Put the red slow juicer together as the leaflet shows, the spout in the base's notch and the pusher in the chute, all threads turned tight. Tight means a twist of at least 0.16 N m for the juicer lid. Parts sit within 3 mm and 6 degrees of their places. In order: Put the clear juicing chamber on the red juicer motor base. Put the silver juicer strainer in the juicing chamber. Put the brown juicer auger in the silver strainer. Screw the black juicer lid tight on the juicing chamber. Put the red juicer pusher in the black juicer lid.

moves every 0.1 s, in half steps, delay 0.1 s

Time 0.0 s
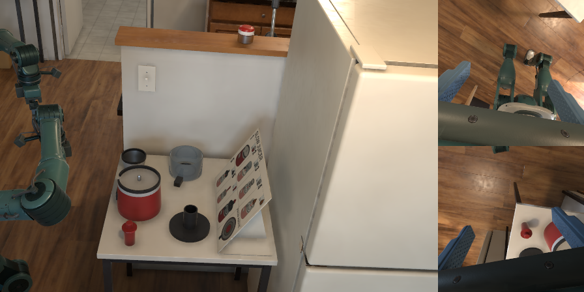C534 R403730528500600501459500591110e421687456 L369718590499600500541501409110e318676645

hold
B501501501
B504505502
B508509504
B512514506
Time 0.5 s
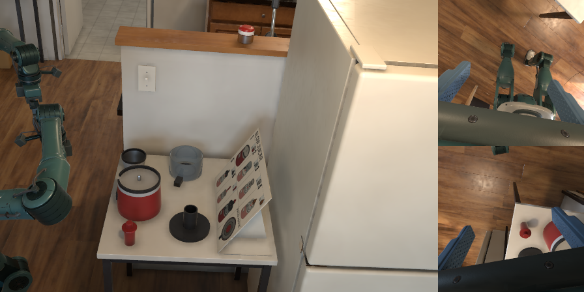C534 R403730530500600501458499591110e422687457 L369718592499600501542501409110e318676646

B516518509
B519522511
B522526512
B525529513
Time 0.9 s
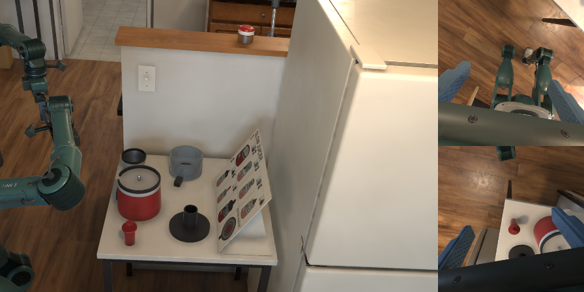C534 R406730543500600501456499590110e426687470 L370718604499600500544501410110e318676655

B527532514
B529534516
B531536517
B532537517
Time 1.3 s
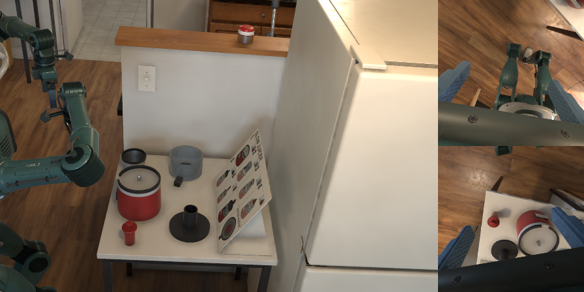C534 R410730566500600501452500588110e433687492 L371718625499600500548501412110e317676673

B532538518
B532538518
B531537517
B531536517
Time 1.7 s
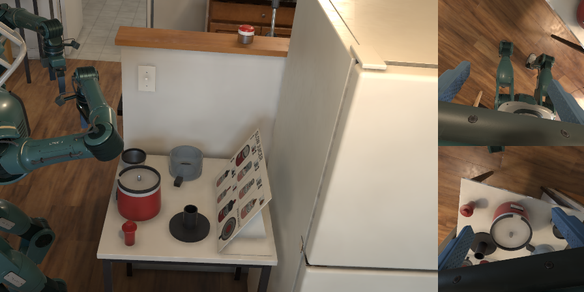C534 R413730592500600501447500585110e440687519 L371718649499600500553501415110e314676694

B529535516
B528532515
B526530514
B523527513
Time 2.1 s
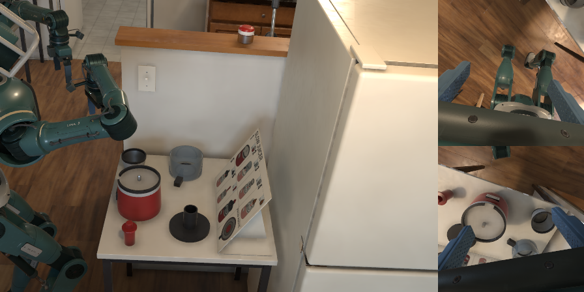C534 R415730615500600501443500582110e445687545 L370718670499600500557500418110e311676713

B519523511
B516519509
B513514507
B509510505
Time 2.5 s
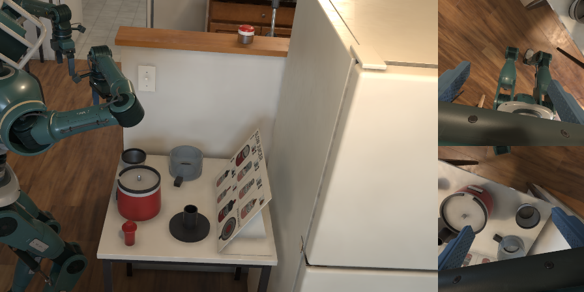C534 R415730631500600501440500580110e448687562 L369718684499600500559500420110e308676726

B505506502
hold
hold
hold
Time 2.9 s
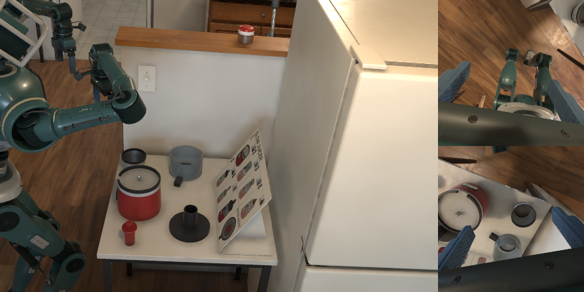C534 R416730634500600501440500580110e449687567 L369718687499600500560500420110e307676729

hold
hold
R506506502500504500460
R515514504500510500460
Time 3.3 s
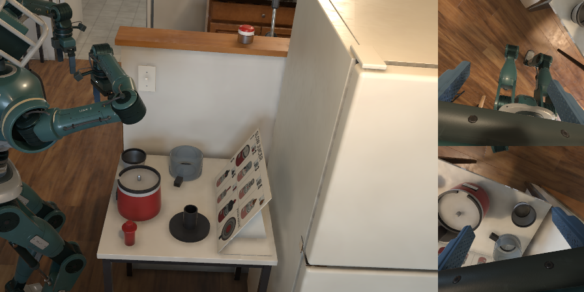C534 R416730634500600501440500580110e449687567 L369718687499600500560501420110e308676729

R529526508500520500460
R542538511500530500460
R557550516500540500460
R567560519500548500460
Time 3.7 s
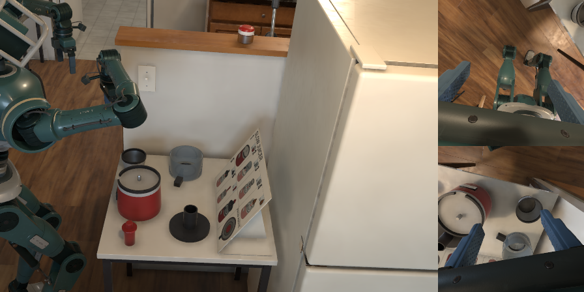C534 R423737636500600501455500590076e450690566 L369718687499600500560501420110e308676729

R573564521500552500464
R573566521500552500500
R573566521501552498500e505524507
R575568522501554498500e504522514
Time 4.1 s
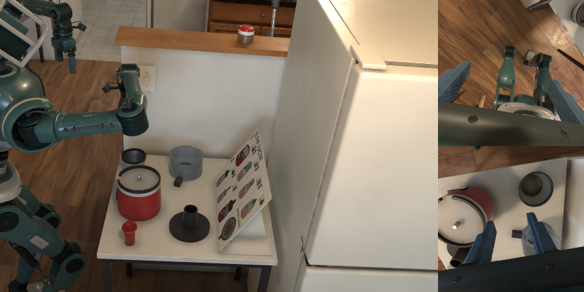C534 R439751641499600500493500600040e452697566 L369718687499600500560501420110e308676729

R575566522501554498500
R575566522500552500500
R575566522500552500500
R575566522501552498500
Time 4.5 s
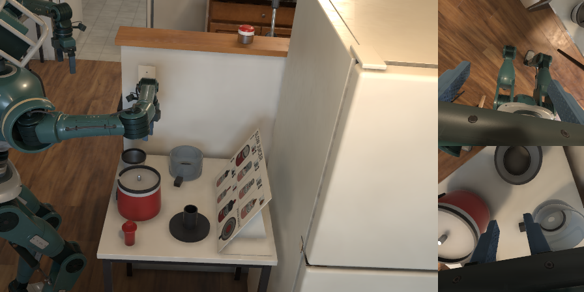C534 R456766646499600500533500594036e453703570 L369718687499600500560501420110e308676729

R572566523501552498500
R568564522500550497500
R560554518500542497500
R547542515501534498500
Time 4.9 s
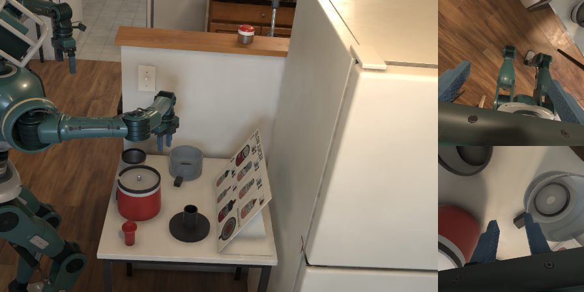C534 R471780650500600500566500575036e453710577 L369718687499600500560501420110e308676729

R532528511503524500500
R519518508501514498500
hold
hold
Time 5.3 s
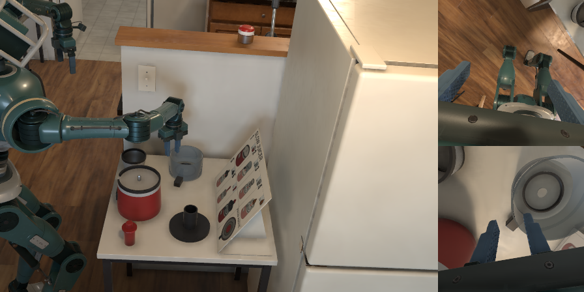C534 R477786652500600500577500564036e452715582 L369718687499600500560501420110e308676729

hold
R502500501
hold
hold
R500506500
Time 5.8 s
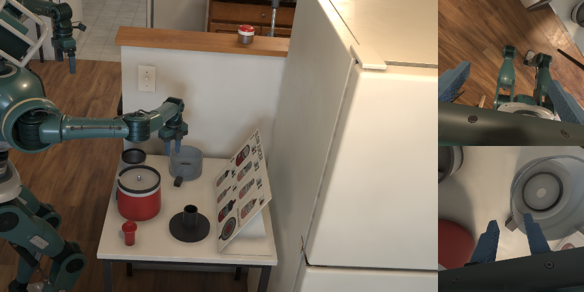C534 R478786652501600501577499564036e452715583 L369718687499600500560501420110e308676729

R501516498502502501500
R504534498
R506546499
R503552500
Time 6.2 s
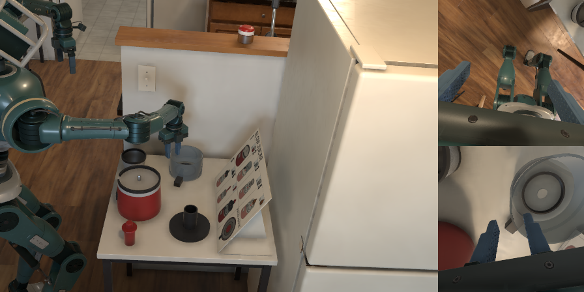C534 R478789652500600501577499563036e452717583 L369718687499600500560501420110e308676729

R500546500
R498534499
R500522500501500498464
R500510500
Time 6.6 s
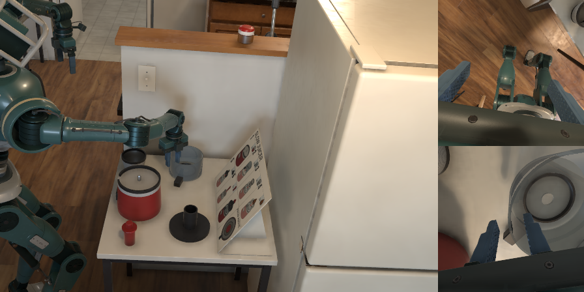C534 R478799652500600501577499563036e451722585 L369718687499600500560501420110e308676729

R500504500
R500502500
hold
hold
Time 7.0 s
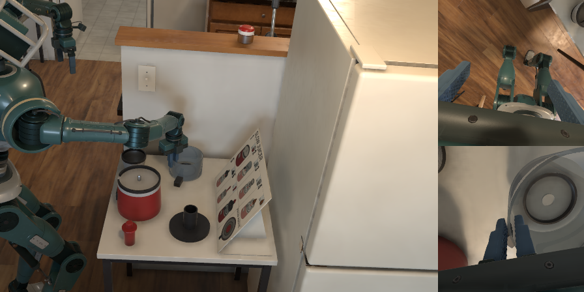C534 R478801652501600502577499563008e451723585 L369718687499600500560501420110e308676729

hold
hold
hold
R500490500
R500478500
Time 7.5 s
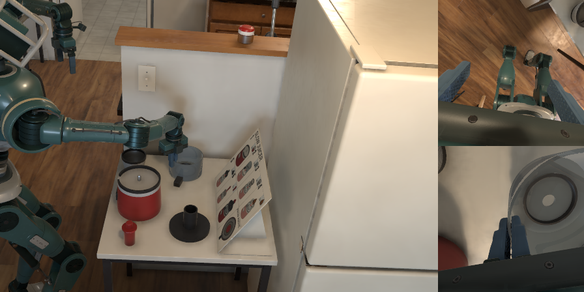C534 R478801652500600501577499563004e451723585 L369718687499600500560501420110e308676729

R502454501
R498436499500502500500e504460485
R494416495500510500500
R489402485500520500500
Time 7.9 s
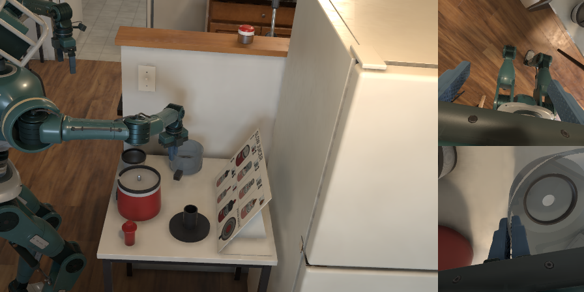C534 R478790652500600501578499562004e452718583 L369718687499600500560501420110e308676729

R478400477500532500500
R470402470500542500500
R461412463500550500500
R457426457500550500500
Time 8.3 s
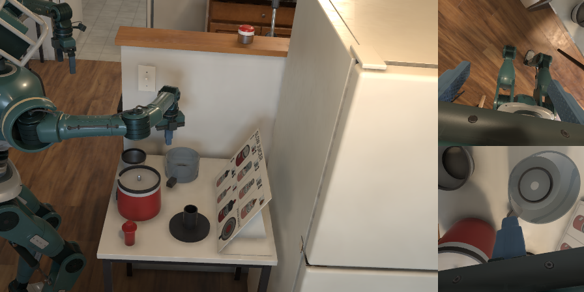C534 R472769646501600501592499539000e453707575 L369718687499600500560501420110e308676729

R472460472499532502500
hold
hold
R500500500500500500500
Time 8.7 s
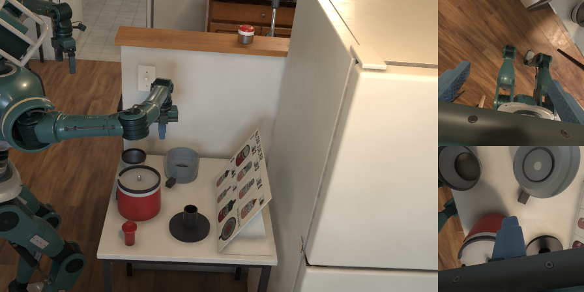C534 R468761641501600501598499521000e453702567 L369718687499600500560501420110e308676729

hold
R500500500500500500536
R502508504500498500500
R503516505500496500500
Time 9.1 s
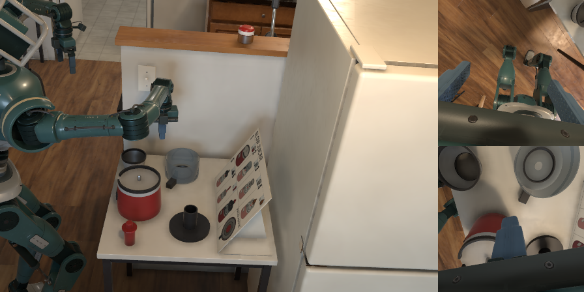C534 R468761641501600501598499521003e453702567 L369718687499600500560501420110e308676729

R505530509500492500500
R509544518500488500500
R511562524500484500500
R513574529500482500500
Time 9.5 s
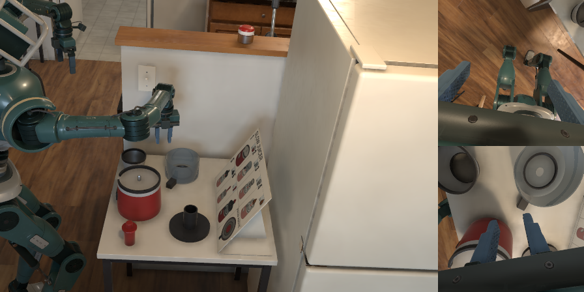C534 R469769645501600501596499528036e453705570 L369718687499600500560501420110e308676729

R512572526500482500500
R511560522500484500500
R507540516500490500500
R504526511501494498500
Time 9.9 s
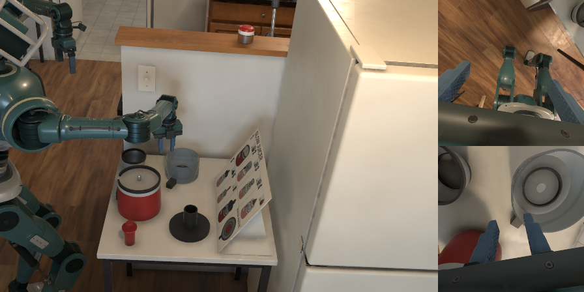C534 R472783650500600501592500540036e453712578 L369718687499600500560501420110e308676729

R502512504
R500504500
R500500500500500500500
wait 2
R500504500
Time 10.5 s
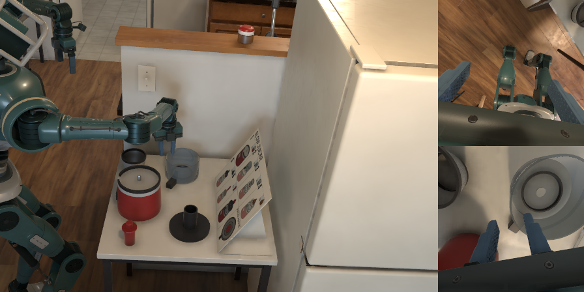C534 R472786651501600501591499541036e453714579 L369718687499600500560501420110e308676729

R502514501
R502530501
R501544498
R501550498
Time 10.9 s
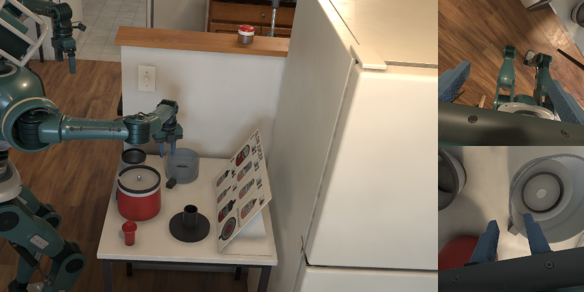C534 R472789651501600501591499541036e453716580 L369718687499600500560501420110e308676729

R500548500
R500538500
R500524500500500500464
R500512500
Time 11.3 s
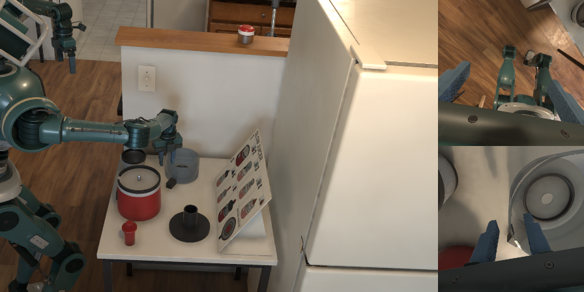C534 R472799651500600501591499541036e452721582 L369718687499600500560501420110e308676729

hold
R500502500
hold
hold
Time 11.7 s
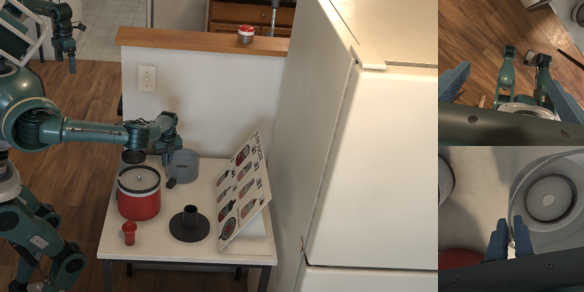C534 R472801651500600501591499541006e452722582 L369718687499600500560501420110e308676729

R500492500
R500480500
R502456501
R500436500
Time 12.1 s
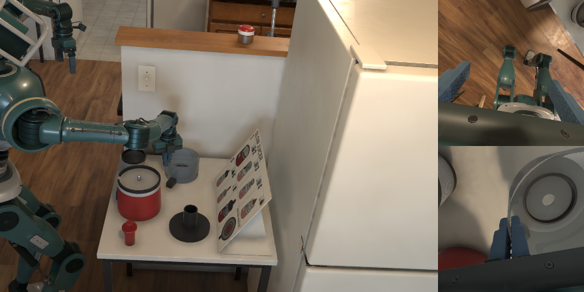C534 R472799651500600501591500541004e452721582 L369718687499600500560501420110e308676729

R498416499501504498500e506452487
R495404496500508500500
R490398490500514500500
R482400480500522500500
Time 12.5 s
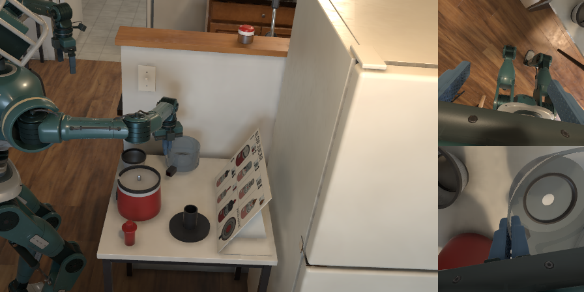C534 R472782650500600501592500539004e453712579 L369718687499600500560501420110e308676729

R473406470500534500500
R465416458500544500500
R453436446500550500500
R444456439498556499500
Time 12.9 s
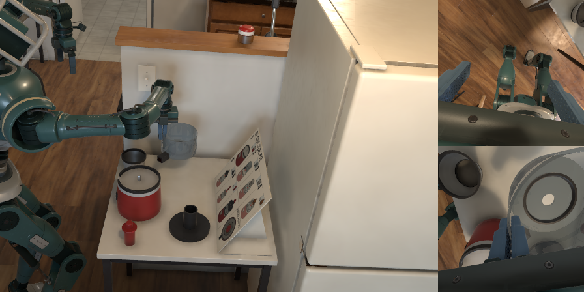C534 R466762644500600501599500515004e453703569 L369718687499600500560501420110e308676729

R438478431498558499500e489480429
R434492425500558500500
R433502424502556501500
R435508428499554502500
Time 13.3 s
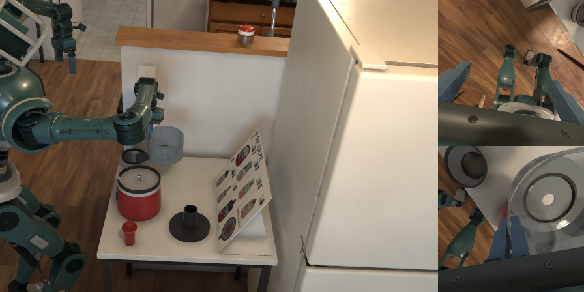C534 R453756629501600501596500473004e451699553 L369718687499600500560500420110e308676729

R443512437499546502500
R454512449500536500500
R470508465500524500500
R481504479497514500500
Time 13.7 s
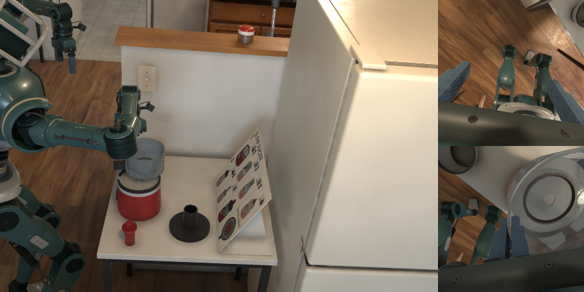C534 R441758615500600502581501442004e447701540 L369718687499600500560501420110e308676729

hold
R497500497500502500500
hold
R500500500498500499500
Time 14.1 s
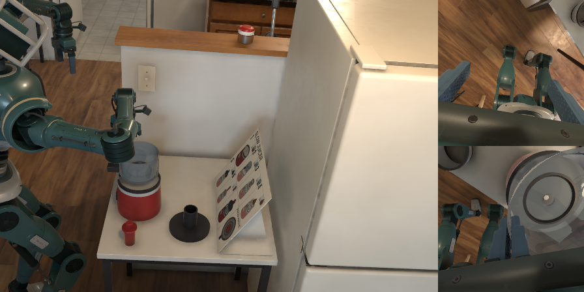C534 R438759613500600501577501436004e446702537 L369718687499600500560501420110e308676729

hold
hold
R501506498498502499500
R501514498
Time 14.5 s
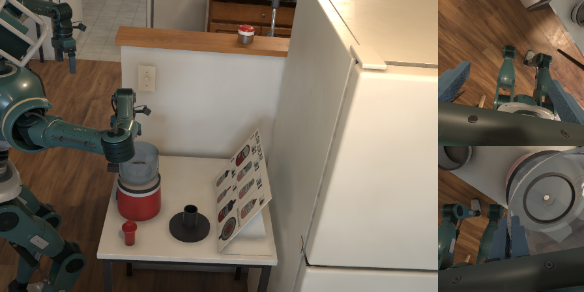C534 R438759613500600501577500436004e446702538 L369718687499600500560501420110e308676729

R501524498498502499500
R502530501
R500528500
R500524500e502500504
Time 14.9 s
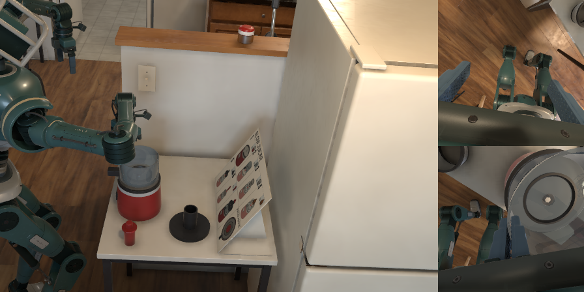C534 R439764613501600500576500435004e446704538 L369718687499600500560501420110e308676729

R500518500
R500512500
R500508500
hold
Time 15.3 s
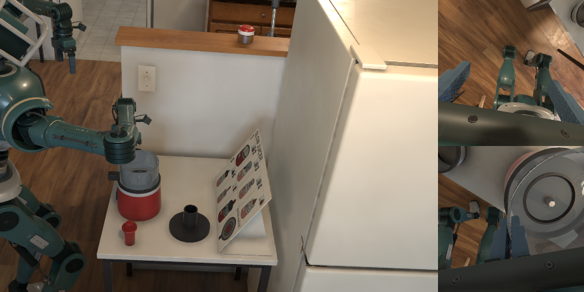C534 R439768613501600500576500435004e447704539 L369718687499600500560501420110e308676729

hold
hold
R501504498500502500520
hold
hold
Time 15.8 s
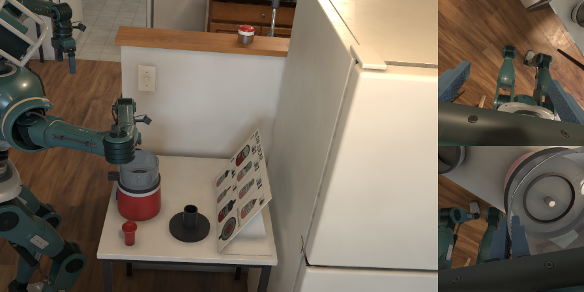C534 R439769613501600501576500435009e447704538 L369718687499600500560501420110e308676729

hold
hold
hold
R500494500
R500484500
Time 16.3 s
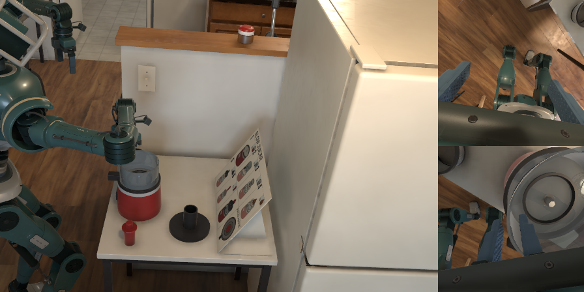C534 R439769613501600500576499435024e447704538 L369718687499600500560501420110e308676729

R500466500
R500444500
R500428513
R499422536500498500500
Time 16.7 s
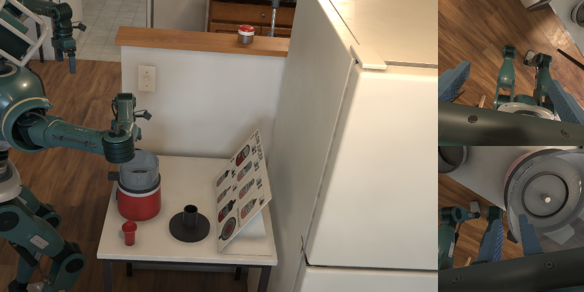C534 R439761613501600500576499435024e446702538 L369718687499600500560501420110e308676729

R499438564500496500540
R499472590500496500540e522468590
R497514598500496500540e520480602
R498550591500496500540
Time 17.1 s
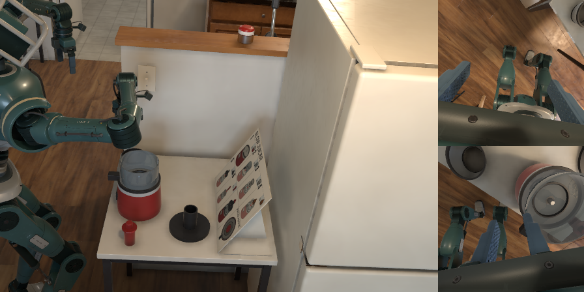C534 R438749625501600501577500436039e449695551 L369718687499600500560501420110e308676729

R499576580502496501540
R500588570502496501540
R499594561502494501540
R500596557501494498535
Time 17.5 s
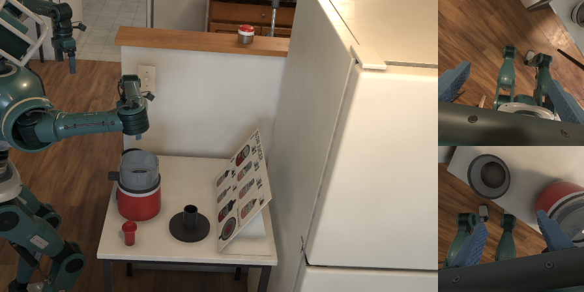C534 R438763643500600500579500439075e452699570 L369718687499600500560501420110e308676729

R499590551501496498500
R499578543
R499560533503498500500e494524539
R501540521e495512525
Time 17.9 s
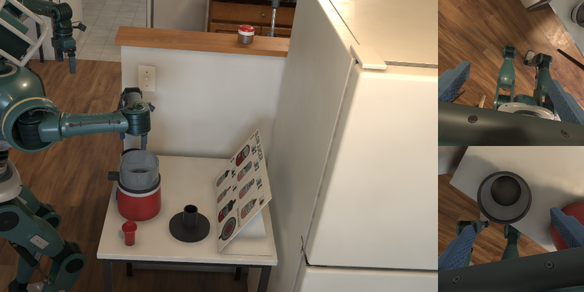C534 R438782655500600500581500441110e452709583 L369718687499600500560501420110e308676729

R501520511e498514512
Re500510503
hold
hold
